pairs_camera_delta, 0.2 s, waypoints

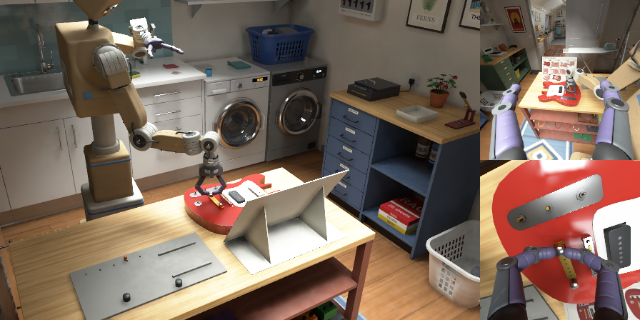R -115 142 1729, -2 89 46, 99 -5 15, 10, tips 0 -14 129, 0 13 130. L -320 -459 1875, 60 55 -58, -78 26 -56, 126, tips 0 75 146, 0 -74 147. Base. Camera 979, 3 -89 -46

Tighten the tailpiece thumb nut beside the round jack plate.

R: position x=+0 y=+1 z=+0 rotation rx=-0.8 ry=+24.9 rz=+12.8 grip=-10 thumb thumb_x=+0 thumb_y=+7 thumb_z=-4 index index_x=+0 index_y=-14 index_z=-7 | L: position x=+0 y=+0 z=+0 | base forward=+0 left=+0 turn_left=+0.0
